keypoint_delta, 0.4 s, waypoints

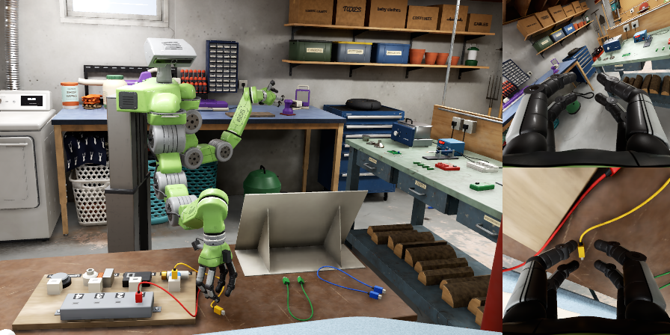R -69 673 1142, 7 100 -6, 65 0 76, 24, tips 18 -20 146, 18 20 146, -18 20 146, -18 -20 147. L 149 268 2434, 56 10 82, 70 48 -54, 29, tips 18 23 147, 18 -23 146, -18 -23 146, -18 23 146. Base. Camera 726, 1 26 97, 100 -4 0

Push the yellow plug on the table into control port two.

R497516490495502511488502505t500501500i500499500m500499500r500501499 L500500500 B500500500
